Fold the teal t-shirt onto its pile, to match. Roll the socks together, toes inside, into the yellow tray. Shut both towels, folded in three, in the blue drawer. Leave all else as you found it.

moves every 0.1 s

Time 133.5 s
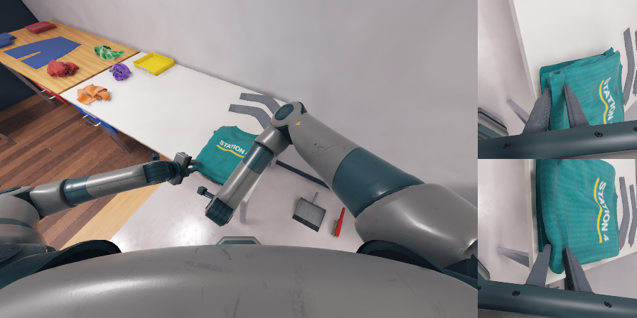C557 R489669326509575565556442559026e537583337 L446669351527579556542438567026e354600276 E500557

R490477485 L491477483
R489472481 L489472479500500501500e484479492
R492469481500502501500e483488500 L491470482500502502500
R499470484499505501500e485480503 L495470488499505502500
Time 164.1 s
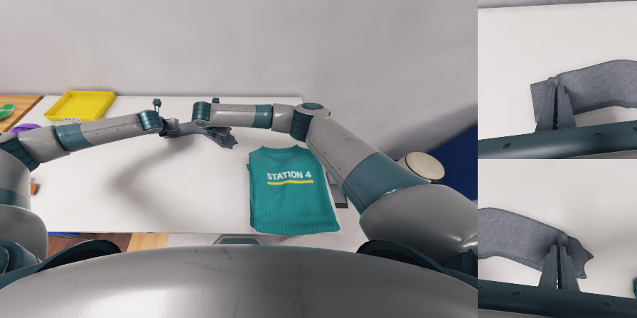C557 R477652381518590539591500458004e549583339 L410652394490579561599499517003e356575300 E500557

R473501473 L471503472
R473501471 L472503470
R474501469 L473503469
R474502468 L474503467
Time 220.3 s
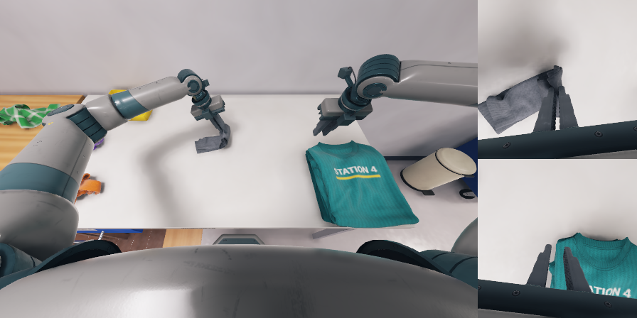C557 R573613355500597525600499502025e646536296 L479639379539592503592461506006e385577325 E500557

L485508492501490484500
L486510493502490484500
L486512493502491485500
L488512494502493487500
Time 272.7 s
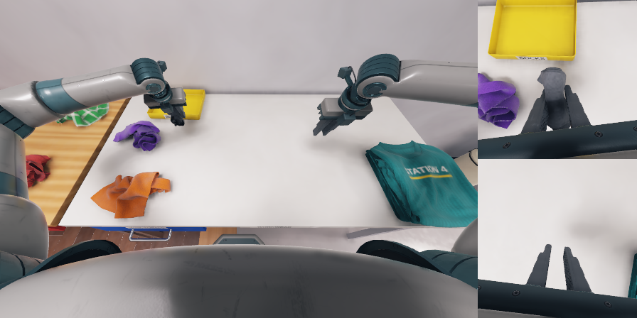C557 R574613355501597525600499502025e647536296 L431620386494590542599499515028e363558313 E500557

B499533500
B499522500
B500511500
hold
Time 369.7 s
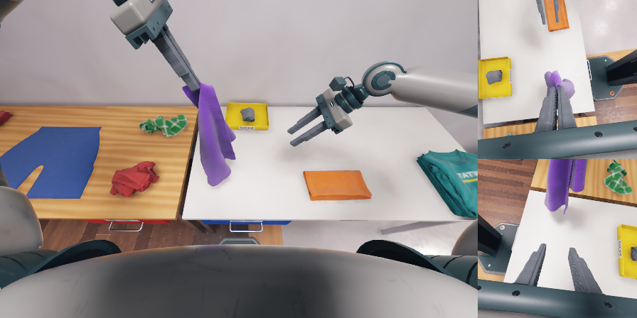C557 R543607343443582499499500600045e649544293 L470557343537593501502500400004e370526318 E500557

hold
hold
hold
hold
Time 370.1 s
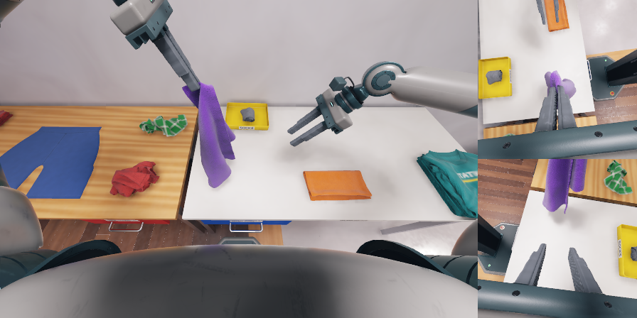C557 R543607343443582499499500600045e649544293 L470557343537593501502500400004e370526318 E500557

hold
hold
R496505499500500503500
R492511500500500507500
R485520502500500513500
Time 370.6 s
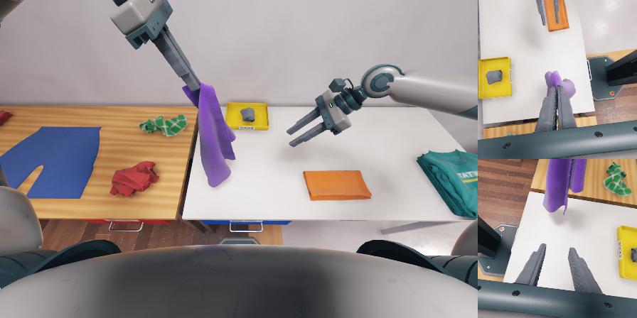C557 R542608343440580499499500600045e649546293 L470557343537593501502500400004e370526318 E500557

R479526503500500518500
R473530505501500521500
R470530506501500522496e494539504
R467530506501501522500e490542507
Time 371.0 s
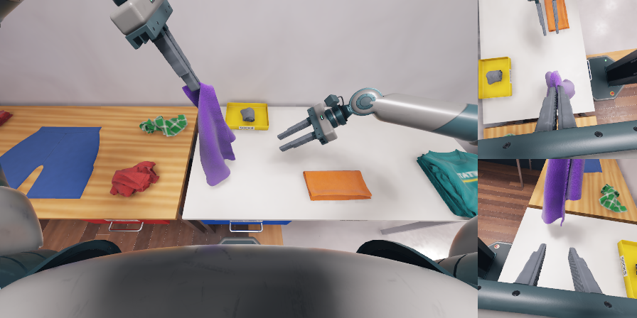C557 R534618345424566499498500600041e649556292 L470557343537593501502500400004e370526318 E500557

R465529507501501521500
R461529506500501520500
R458528505500501519500
R453527502500501519500
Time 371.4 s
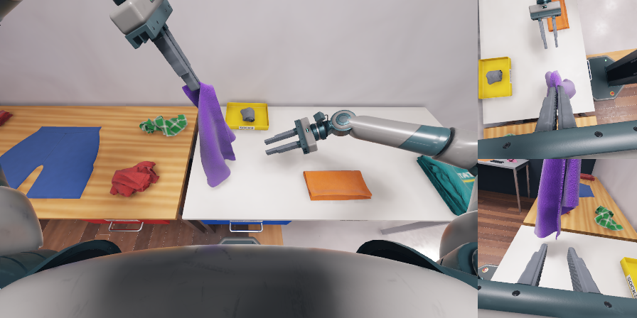C557 R522627347411546499499500600041e644572295 L470557343537593501502500400004e370525318 E500557

R451526501501501518500e470562507
R455522500501501516500e470556505
R463517499500501512500
R476510499500501508500
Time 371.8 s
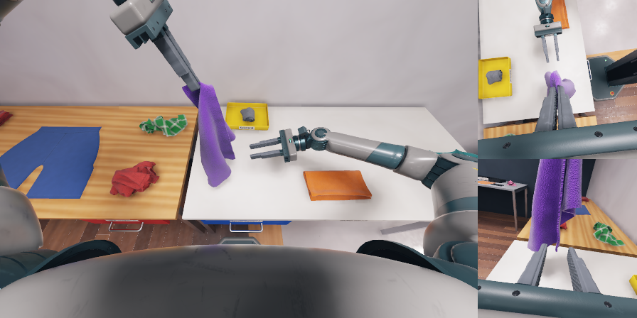C557 R507635347404529499499500600041e635590297 L470557343537593501501500400004e370526318 E500557

hold
hold
hold
hold
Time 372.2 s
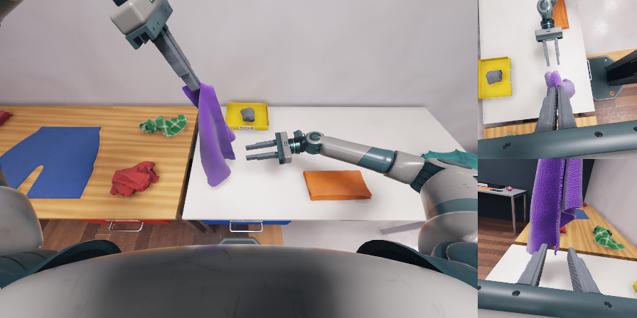C557 R504637348403526500499500600041e633594297 L470557343537593501502500400004e370526318 E500557

hold
hold
hold
hold
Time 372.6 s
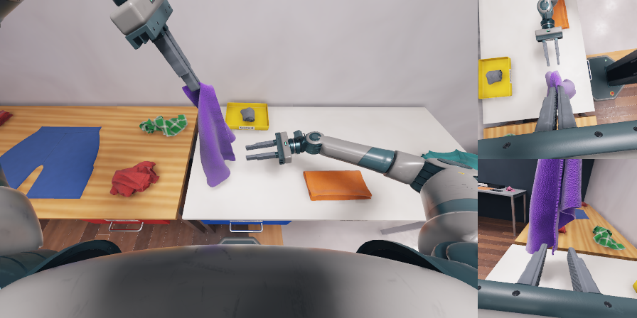C557 R504637348403526500500500600041e633594297 L470557343537593501502500400004e370526318 E500557

R495500499
R490502499
R482505498
R476507498
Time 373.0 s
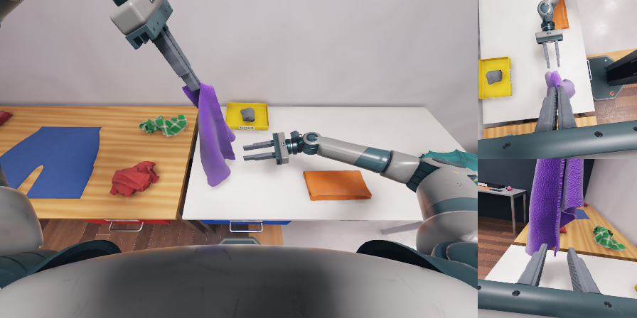C557 R500638347403526499499500600041e631595298 L470557343537593501502500400004e370526318 E500557

R472508498500499500500
R471508499e480507517
R471508498e479507517
R472508498
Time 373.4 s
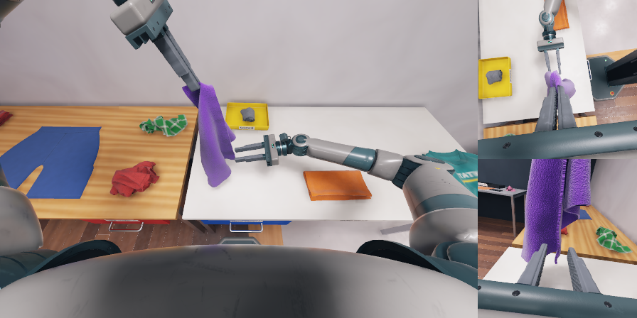C557 R491641347403526499499500600041e625598302 L470557343537593501502500400004e370526318 E500557

R476506498
R481505498
R488503499
R494501499
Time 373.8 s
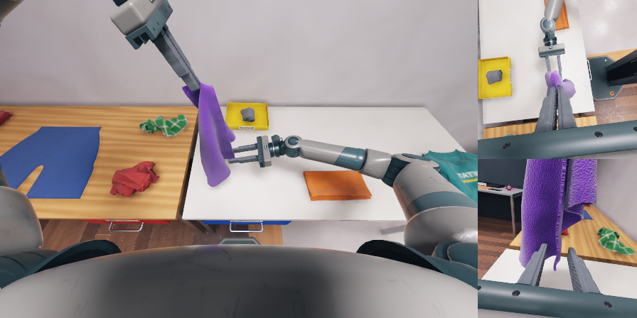C557 R485642347403526499499500600041e621601305 L470557343537593501502500400004e370526318 E500557

hold
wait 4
R501499500
hold
hold
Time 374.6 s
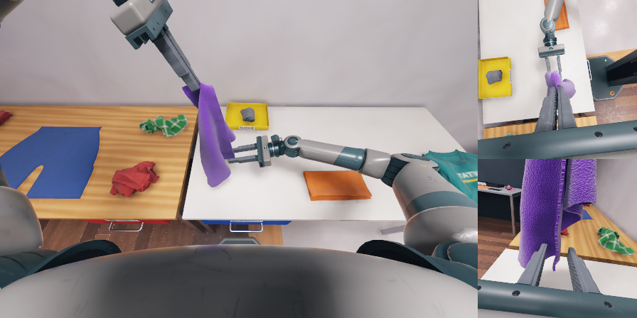C557 R485643347403526499499500600041e620601305 L470557343537593501502500400004e370526318 E500557

hold
hold
R500499498500500500480
R500499497500500500460
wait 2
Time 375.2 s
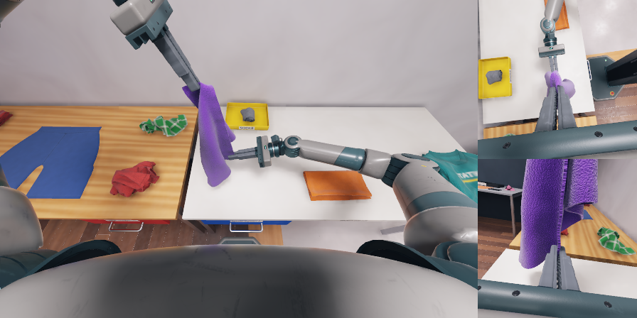C557 R485643347403526499499500600003e620601305 L470557343537593501502500400004e370526318 E500557

hold
hold
hold
hold
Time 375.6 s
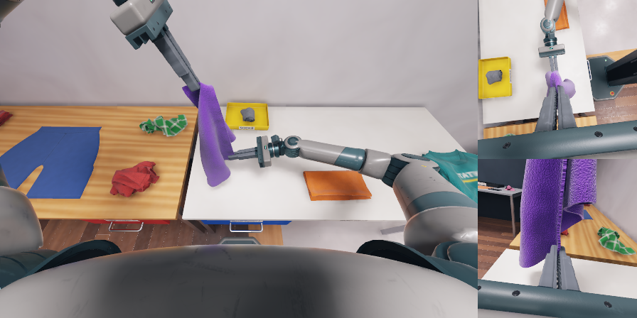C557 R485643347403526499499500600003e620601305 L470557343537593501502500400004e370526318 E500557

hold
hold
hold
R508499498501500497500 L499501498
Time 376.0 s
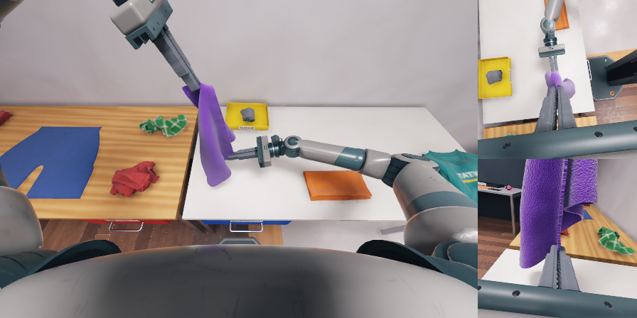C557 R485643347403526499499500600003e620601305 L470557343537593501502500400004e370526318 E500557

R518499498501500495500 L497504497
R531498496500500491500 L495509495500501501500
R539497494500500489500e527460501 L494512494500501502500
R545495493500500487500e529452501 L493515493500501503500
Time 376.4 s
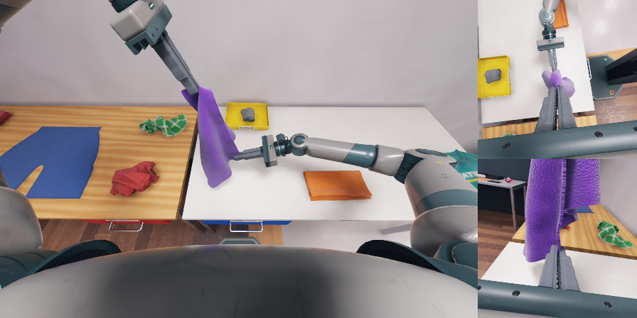C557 R493642346406534499499500600003e626593305 L468560342536593501501500400004e369527317 E500557

R547494492500500486500e528449500 L492517493500501503500
R546492491500500486500e527448498 L491519492500501503500
R545490490500500486500e524447497 L490521492500501503500
R544488489500499485500e521445497 L489522491500500504500
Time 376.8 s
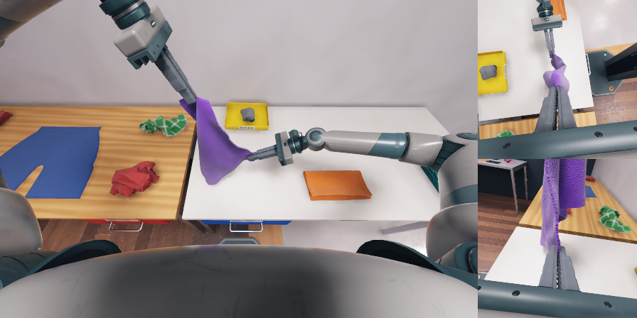C557 R508640344412548500500500600003e636576305 L466566340533594500501500400004e367529316 E500557

R545486488500499483500e519442496 L489524491500500504500
R546484486500499481500 L489526490500500504500
R546481485500500480500 L488528490500501504500
R545477485500500479500 L487530489500501505500
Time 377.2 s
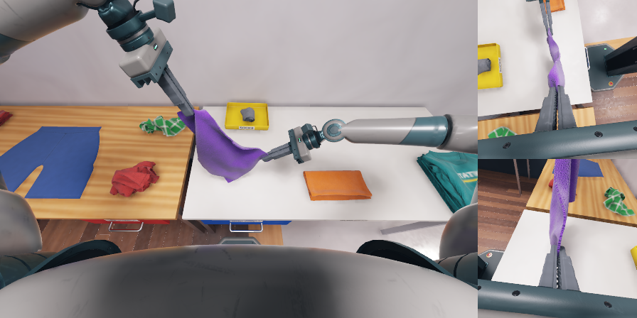C557 R523635340423564500499499600003e642556302 L462575337529596500501500400004e364533314 E500557

R543474485500500478500 L487532488500501505500
R538472486500500478500 L488533488500500505500
R532471487500500478500e499454497 L488533488500500505500
R524470488499499478500e494455504 L488532487500500505500
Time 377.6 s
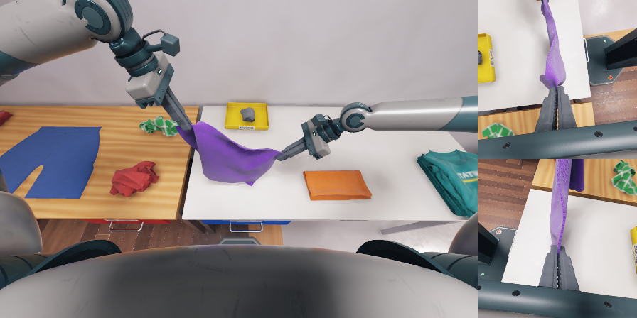C557 R536627336440580500499499600003e646540298 L458586334523597500501500400004e362538313 E500557

R517469488499499478500e487455511 L488532487500501505500
R512467487500499478500e481455515 L488532486500501505500
R509465485500500477500 L488532486500501506500
R508463483500500477500 L489531485500500506500
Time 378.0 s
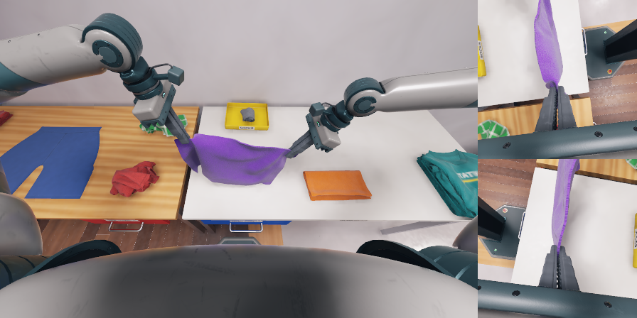C557 R541617332461592500499500600003e641526301 L455597330517598500501500400004e361542312 E500557

R506463482500500478500 L490530485500500506500e499510500
R504467483500500481500 L491526487
R502473486500500485500 L493520489500501503500
R501483491 L495512492
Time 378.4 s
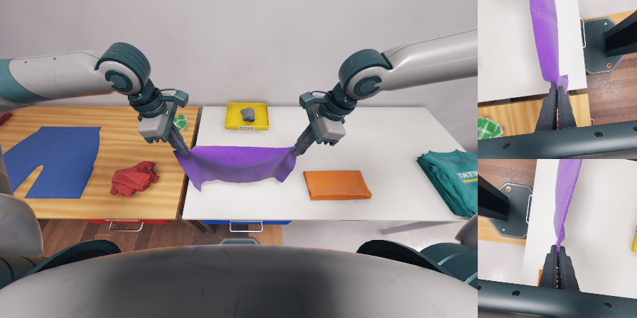C557 R543606327482598501499499600003e632511306 L452606326512599500501500400004e360545312 E500557

R501491494499500495500
L500501498
hold
R500499499
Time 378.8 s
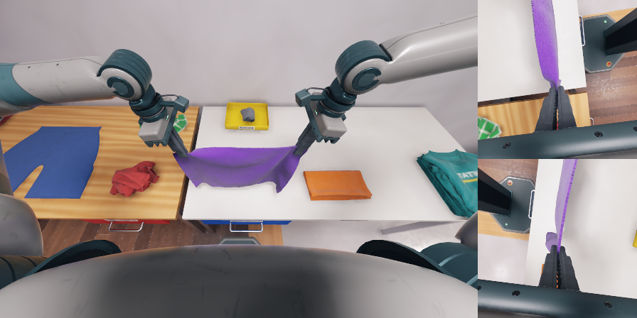C557 R543604326487599500499500600003e630508307 L451607325511599500500500400004e360546311 E500557

hold
hold
hold
R499500499 L501499499
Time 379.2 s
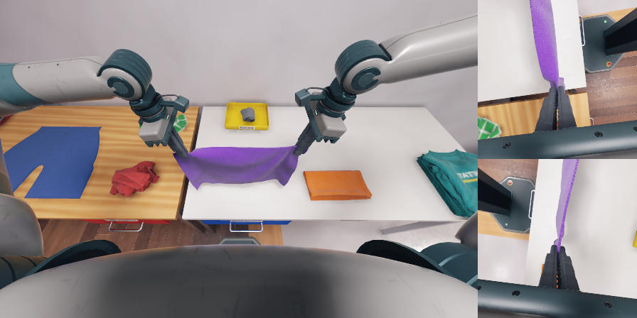C557 R543603326487599500499500600003e630508307 L451607325511599500500500400004e360546311 E500557

hold
hold
hold
hold
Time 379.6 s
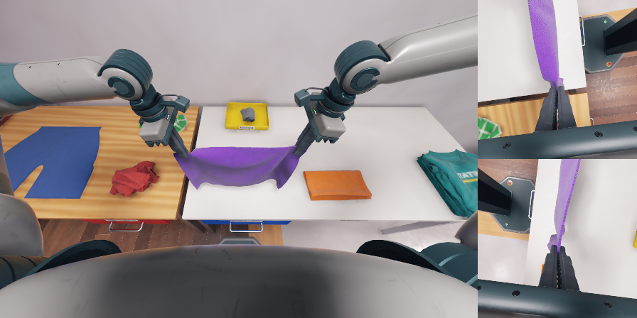C557 R543604326487599500499500600003e630508307 L451607325511599500500500400004e360546312 E500557

hold
R500499498
hold
hold
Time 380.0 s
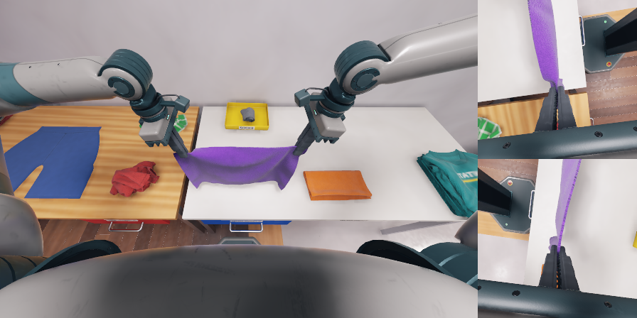C557 R543604326487599500499500600003e630508307 L451607325511599500500500400004e360546312 E500557

hold
hold
hold
hold
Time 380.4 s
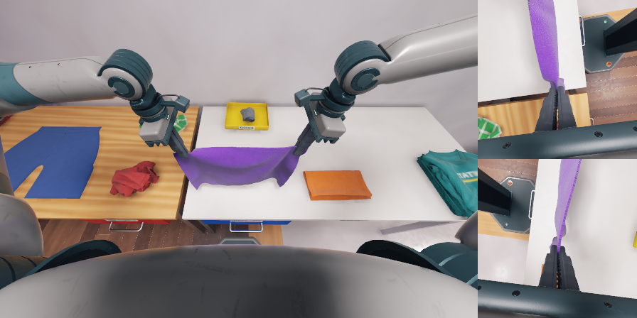C557 R543604326487599500499500600003e630508307 L451607325511599500500500400004e360546312 E500557

hold
hold
hold
hold
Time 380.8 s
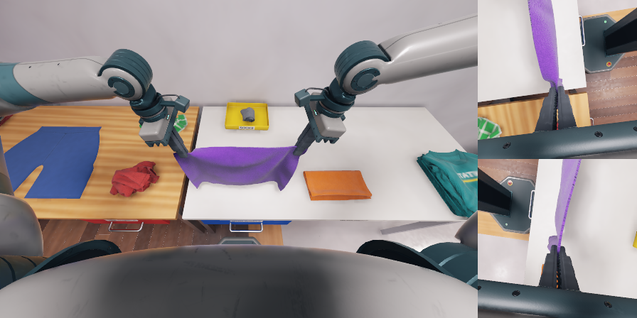C557 R543604326487599500499500600003e630508307 L451607325511599500500500400004e360546312 E500557

hold
hold
hold
hold
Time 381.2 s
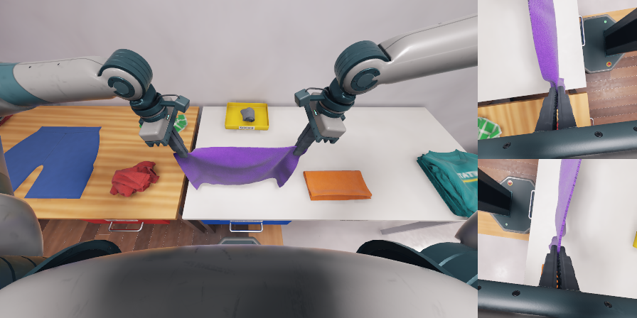C557 R543604326487599500499500600003e630508307 L451607325511599500500500400004e360546312 E500557

hold
hold
hold
B494496500
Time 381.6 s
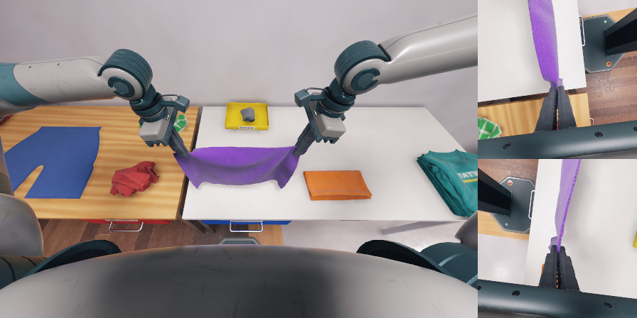C557 R543604326487599500499500600003e630508307 L451607325511599500500500400004e360546312 E500557

B483488501
L501498497501500501500 B471479501
L504496493 B462473501
B457470501
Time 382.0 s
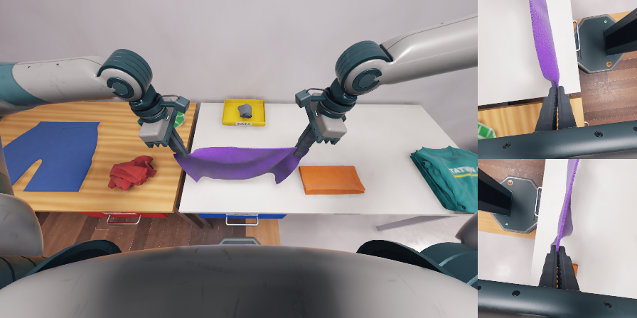C557 R544604325487599499499501600003e631508305 L452607324511599500501500400004e362545310 E500557

R503499497501500501500 B459471501
B467477501
B479486501
L495503506 B492495501
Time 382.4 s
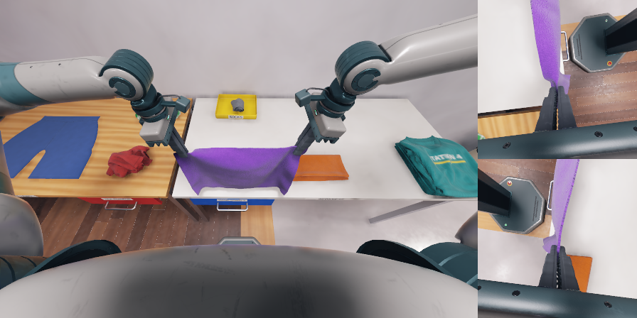C557 R542604327486599501499499600003e628509310 L451607326510600501501501400004e359546315 E500557

hold
R496499502
hold
hold
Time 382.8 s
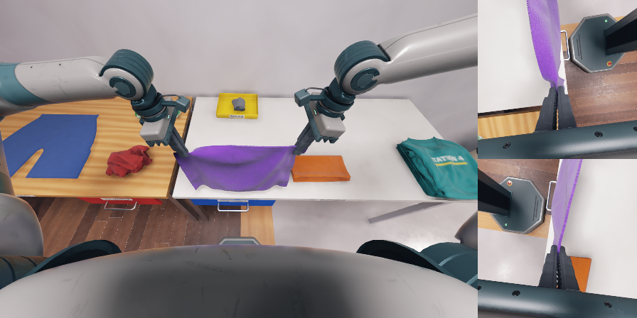C557 R543604326487599499499500600003e631508306 L452608325511599500501500400004e362546311 E500557

hold
hold
hold
hold
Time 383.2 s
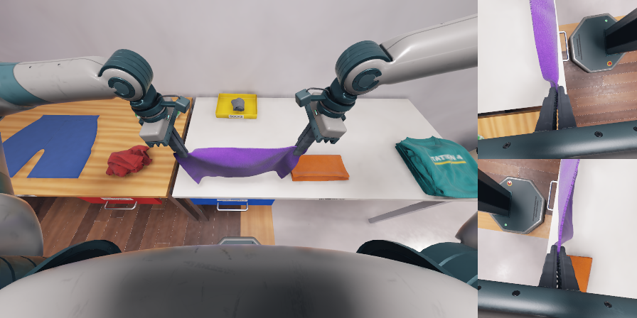C557 R543603326486599500499500600003e630508308 L451607325510599501501500400004e360546313 E500557

hold
hold
hold
hold
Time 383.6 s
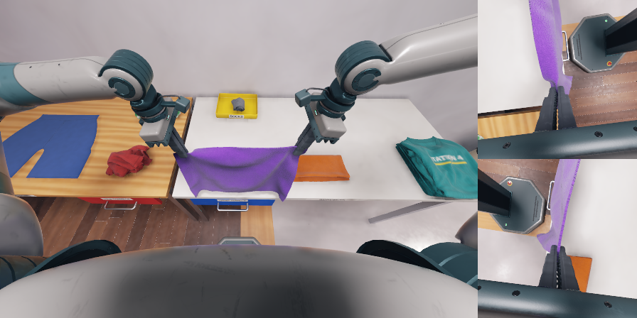C557 R543604326486599500499500600003e630508307 L451607325511599500501500400004e361546312 E500557

hold
hold
hold
hold
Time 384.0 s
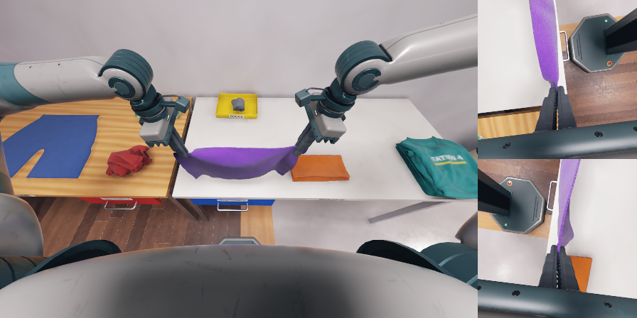C557 R543604326486599500499500600003e630508307 L451607325511599500501500400004e361546312 E500557

R500500498
R501503498 L500502498
R501507498 L499507498
R502512498 L498513498
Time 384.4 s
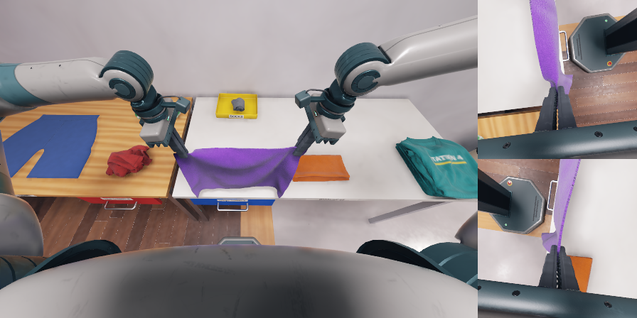C557 R543605326486599500499500600003e630509307 L451608325511599500501500400004e361546312 E500557

R503517498500500499500 L497517499
R504520497 L497520499
R504521497500501499500 L497520499
R503518497 L498517498
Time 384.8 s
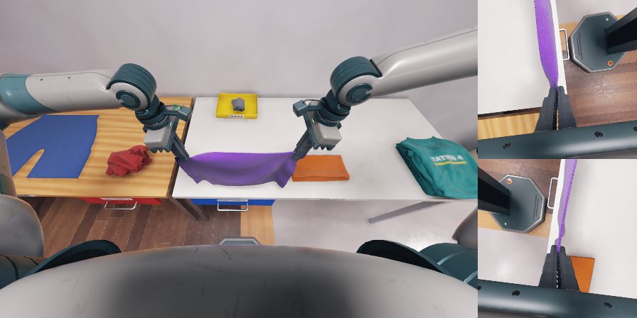C557 R544611325487599500499500600003e630512309 L450614325511599500501500400004e360550311 E500557

R502514498 L498514498
R502508498
L499504499500501500500
hold
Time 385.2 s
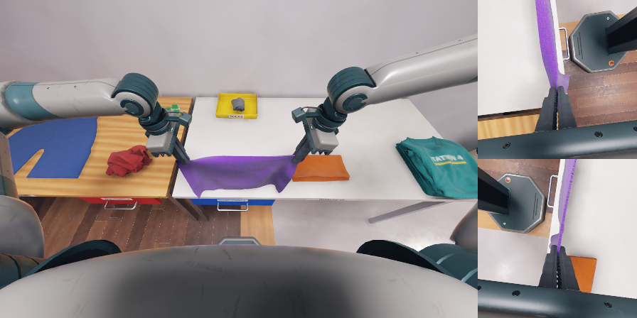C557 R545614325487599500500500600003e630515310 L450618325511599500501500400004e359553310 E500557

hold
hold
hold
hold
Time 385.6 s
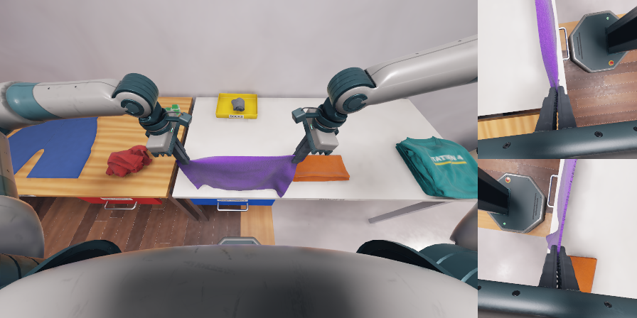C557 R545615325487599500500500600003e630515310 L450618325511599500500500400004e359553310 E500557

hold
hold
R501499499
hold
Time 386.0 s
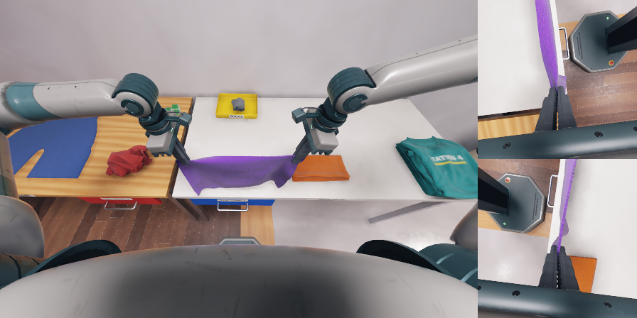C557 R545615325487599500500500600003e630515310 L450618325511599500500500400004e359553310 E500557

hold
hold
hold
hold
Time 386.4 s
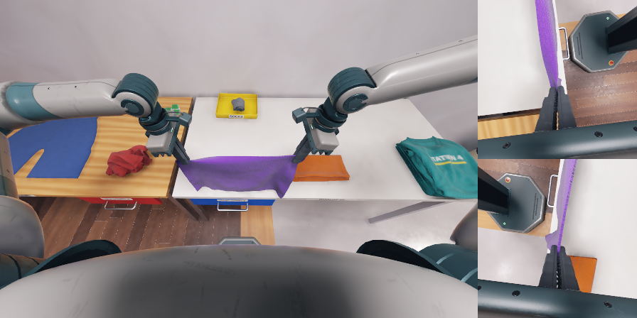C557 R545615325487599500500500600003e630515310 L450618325511599500500500400004e359553310 E500557

hold
hold
hold
hold
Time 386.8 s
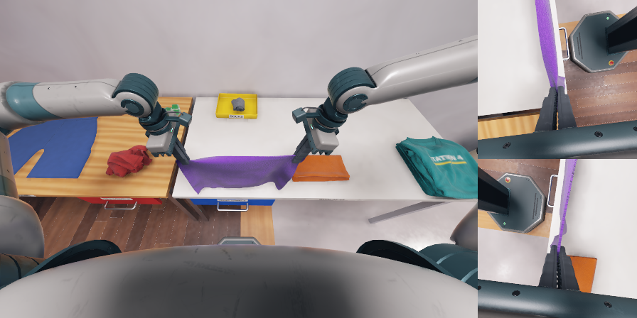C557 R545615325487599500500500600003e631515310 L450618325511599500500500400004e359553310 E500557

hold
hold
hold
hold
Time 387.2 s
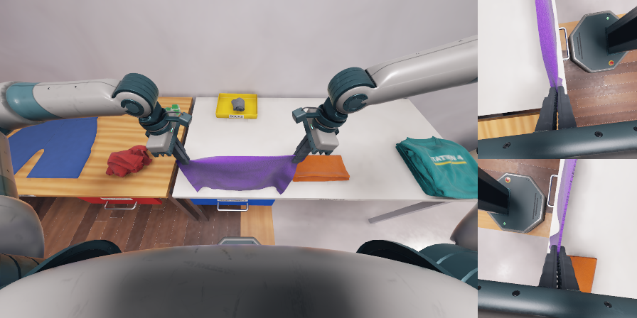C557 R545615325487599500500500600003e631515310 L450618325511599500500500400004e359553310 E500557

hold
hold
hold
hold
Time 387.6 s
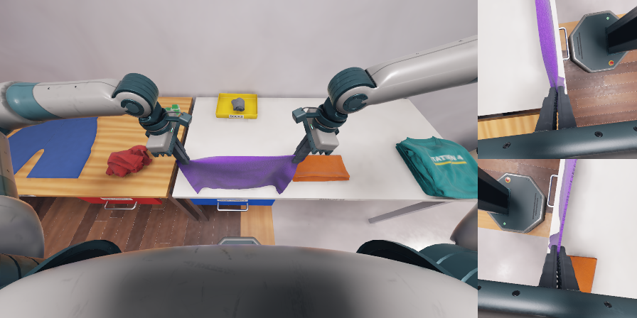C557 R545615325487599500500500600003e631515310 L450618325511599500500500400004e359553310 E500557

hold
hold
hold
hold
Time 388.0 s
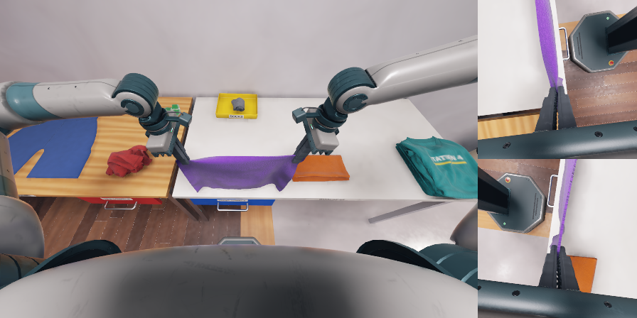C557 R545615325487599500500500600003e631515310 L450618325511599500500500400004e359553310 E500557

hold
hold
hold
hold
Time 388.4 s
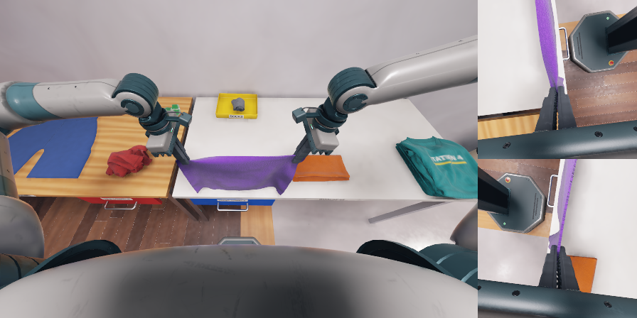C557 R545615325487599500500500600003e631515310 L450618325511599500500500400004e359553310 E500557

hold
hold
hold
hold
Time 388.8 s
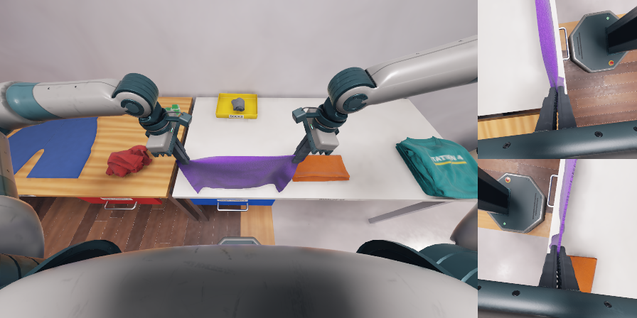C557 R545615325487599500500500600003e631515310 L450618325511599500500500400004e359553310 E500557

hold
hold
hold
hold
